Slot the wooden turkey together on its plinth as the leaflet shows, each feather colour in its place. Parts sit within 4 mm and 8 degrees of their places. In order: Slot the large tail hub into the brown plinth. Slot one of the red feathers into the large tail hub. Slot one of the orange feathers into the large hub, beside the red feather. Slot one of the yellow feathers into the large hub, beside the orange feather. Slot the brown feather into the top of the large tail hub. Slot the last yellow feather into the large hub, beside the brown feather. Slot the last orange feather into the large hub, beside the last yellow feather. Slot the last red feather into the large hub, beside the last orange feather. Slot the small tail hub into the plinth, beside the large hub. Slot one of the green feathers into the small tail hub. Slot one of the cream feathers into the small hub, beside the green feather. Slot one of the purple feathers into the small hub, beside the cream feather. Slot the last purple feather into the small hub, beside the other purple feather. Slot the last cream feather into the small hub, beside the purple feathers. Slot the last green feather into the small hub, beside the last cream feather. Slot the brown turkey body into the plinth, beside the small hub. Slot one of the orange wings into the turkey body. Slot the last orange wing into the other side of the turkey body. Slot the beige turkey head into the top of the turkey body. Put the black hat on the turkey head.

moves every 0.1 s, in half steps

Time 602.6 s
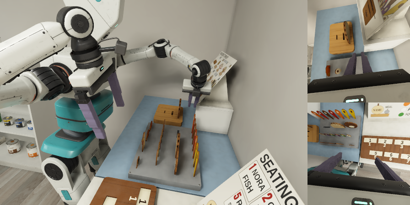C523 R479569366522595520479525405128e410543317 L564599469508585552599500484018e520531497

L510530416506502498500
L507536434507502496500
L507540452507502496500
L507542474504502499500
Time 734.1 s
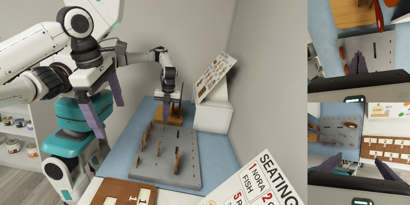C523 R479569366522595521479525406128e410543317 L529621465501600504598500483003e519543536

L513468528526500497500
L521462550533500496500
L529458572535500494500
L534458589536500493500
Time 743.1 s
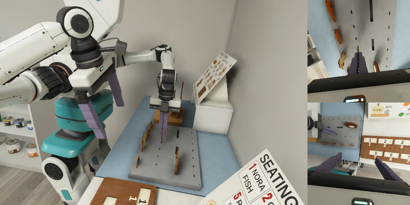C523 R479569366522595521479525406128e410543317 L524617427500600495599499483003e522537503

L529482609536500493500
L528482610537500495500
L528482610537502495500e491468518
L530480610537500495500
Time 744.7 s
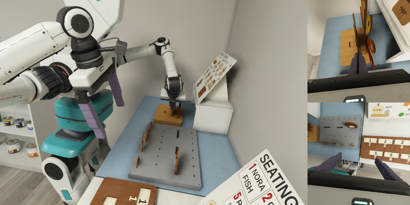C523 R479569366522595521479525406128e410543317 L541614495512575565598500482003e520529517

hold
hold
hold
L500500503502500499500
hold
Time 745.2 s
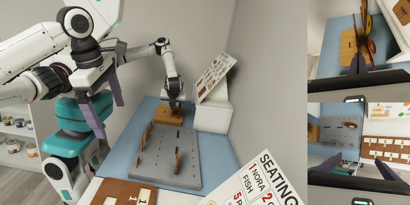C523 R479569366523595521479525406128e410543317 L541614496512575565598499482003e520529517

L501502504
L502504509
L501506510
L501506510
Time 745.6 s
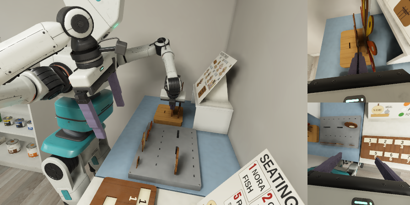C523 R479569366523595521479525406128e410543317 L542615498512575565598499482003e520529518

L502506509
L502506509
L501504510
L501504510
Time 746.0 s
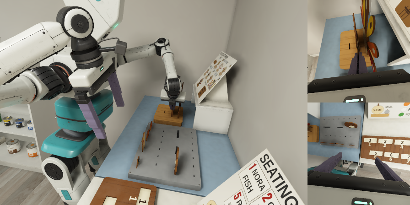C523 R479569366523595521479525406128e410543317 L542616500512575565598499482003e520530520

L503506510
L503506510
hold
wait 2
L500500500500500500515
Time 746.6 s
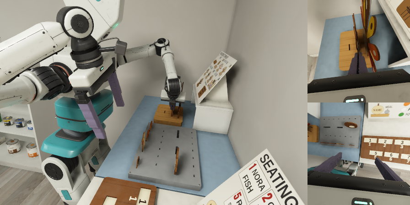C523 R479569366523595521479525406128e410543317 L543617501512575565598499482003e520530521

hold
hold
hold
hold
hold
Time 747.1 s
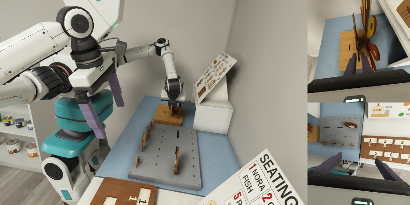C523 R479569366523595521479525406128e410543317 L542617501512575565598499482018e520530521

L499494496
L496482483
L497474469497500500500
L496476459491500502500
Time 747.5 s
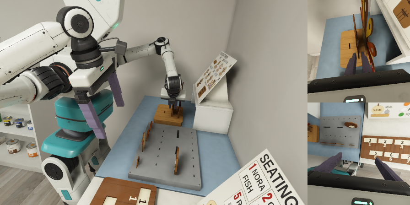C523 R479569366523595521479525406128e410543317 L542613496512576564598499482018e520529519

L494482443484500503503
L493490420477500504500
L493494401473500505500
L492496391471500506500
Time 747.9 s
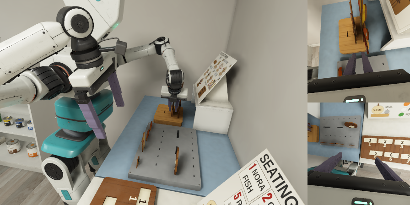C523 R479569366522595521479525406128e410543317 L540611478509586549598499482021e520528515

L494498387470500505500
L496498386470500505500e502504462
L496500386468500506500e502506465
L496498383465500506500
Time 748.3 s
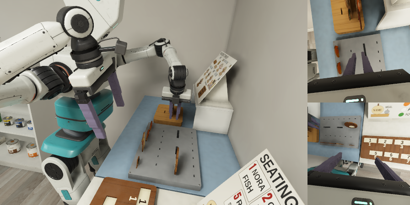C523 R479569366523595521479525405128e410543317 L539610452505596528598500482021e521530506

L499498383463500505500
L499496383463500505500
L499496383464500504500
L497496385467500504500
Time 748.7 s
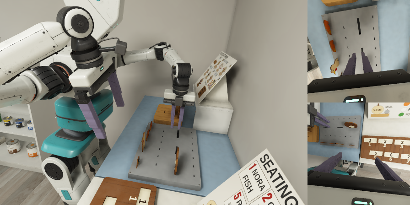C523 R479569366522595521479525405128e410543317 L538609427501600502599500483021e521534499

L497496385468500506500
L496496386470500505500
L495500392471500503500
L496504399471500503500
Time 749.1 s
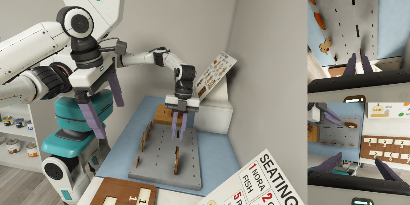C523 R479569366522595521479525405128e410543317 L537609405497599484599500483021e520540489

L497510413474500503500
L499518433479500502500
L499526456484500500500
L499536480490500501500
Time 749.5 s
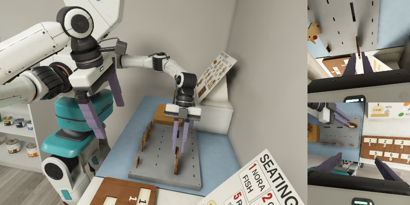C523 R479569366523595521479525406128e410543317 L536613389494595468599500483021e519546483

L500538494494500500500
L502534499
L500526500
L500516500
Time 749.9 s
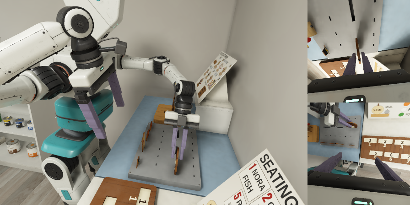C523 R479569366523595521479525406128e410543317 L536620389495594466599500483021e519550484

L501508502
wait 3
L500500500500500500479
hold
hold
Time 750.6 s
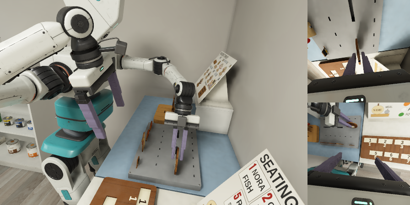C523 R479569366522595521479525406128e410543317 L536621389495594466599499483021e519551484

hold
hold
hold
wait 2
L500482500
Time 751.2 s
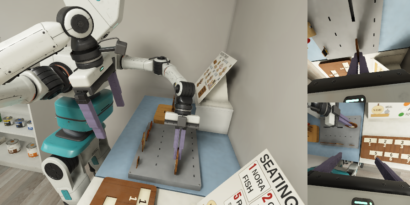C523 R479569366522595521479525406128e410543317 L536620389495594466599500483006e519551484

L498466501e498472504
L499466511e502472512
L499476524
L499484548
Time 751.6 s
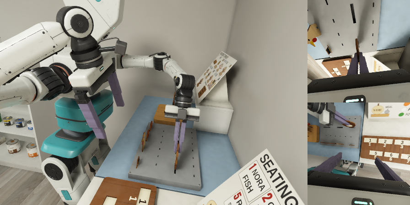C523 R479569366523595521479526406128e410544317 L536614393495594466599499483006e520546487

L498490572
L498492591
L495494603
L495494606
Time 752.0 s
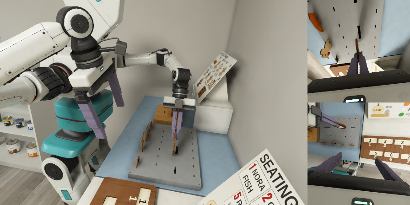C523 R479569366523595521479526406128e410544317 L535612413495594466599499483006e523543507

L497494608
L497496608
L494498607
L494500607
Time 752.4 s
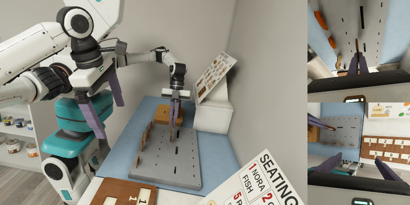C523 R479569366523595521479526406128e410544317 L534611437495594466599499483006e521543530

L495502609e466500594
L495504609
L494502607
L494500607
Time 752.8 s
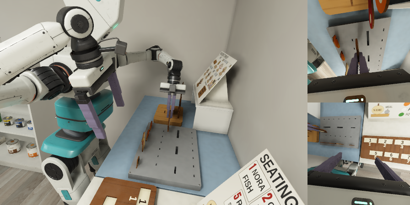C523 R479569366523595521479526406128e410544317 L533612461495594466599499483006e512544552

L495494606
L497490608
L499488608
L501488607e431508561
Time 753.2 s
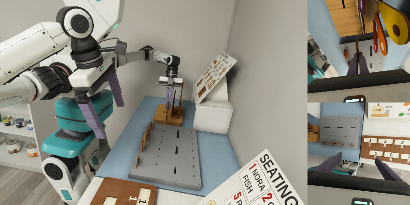C523 R479569366523595521479526406128e410544317 L533609484495594466599499483006e498547569

L501488607e432506552
L499490608e432508544
L501492607
L502496598501502502500
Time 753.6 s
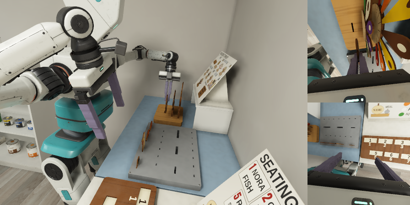C523 R479569366523595521479526406128e410544317 L533607507495594466598499483006e482550580

L502502590
L502510574
L500516555
L500524531
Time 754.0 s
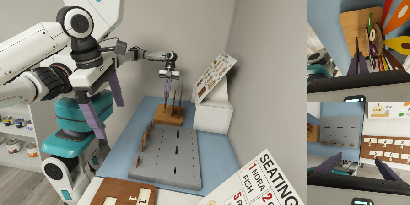C523 R479569366523595521479525406128e410544317 L533610522494594466598500482006e474552584

L500526513
L501520504
L500512500
L500506500
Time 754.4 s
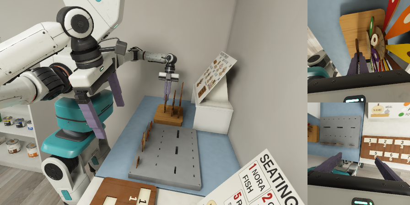C523 R479569366523595521479525406128e410544317 L533614523494594466598500482006e473553584

L500504500
hold
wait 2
L502500499
L500502497
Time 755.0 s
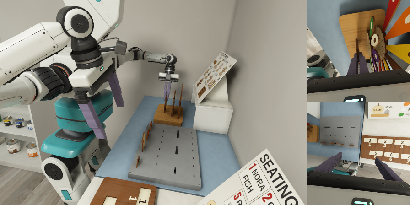C523 R479569366523595521479525406128e410544317 L533614523494594466598500482006e473553584

L500506497
L499510498
L500512500
L500512500
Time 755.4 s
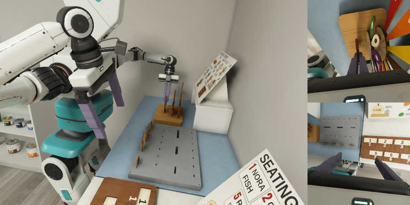C523 R479569366523595521479525406128e410544317 L533617522494594466598500482006e473553584

L500512500
L500512500
L500510500
L500510500
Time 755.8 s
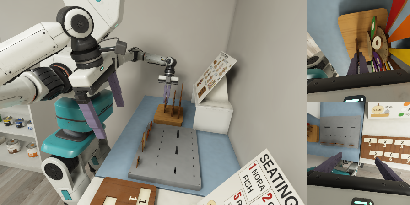C523 R479569366523595521479525406128e410544317 L533619522494594466598500482006e473553584

hold
L500502500
hold
hold
L500500500500500500514
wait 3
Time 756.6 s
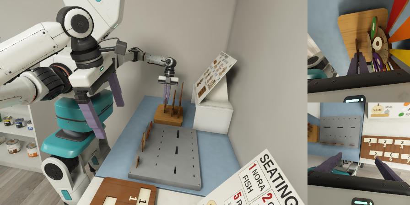C523 R479569366523595521479525406128e410544317 L533620522494594466598500482011e473553584

hold
hold
L501492504
L503472510
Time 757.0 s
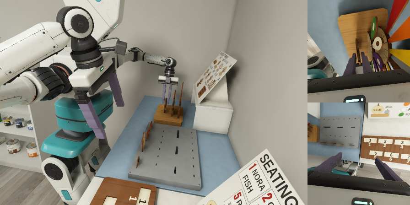C523 R479569366522595521479525406128e410544317 L533619523494594466598500482020e473553584

L503456513
L499448511503500500500
L496454498504500499500
L489468478507500499500
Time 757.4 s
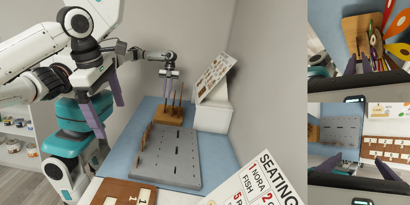C523 R479569366523595521479525406128e410544317 L533609524495594468598500482020e473553584

L483486455507500499500
L476506434509500498500
L469520419510500499500
L465526412510500499500e550486476
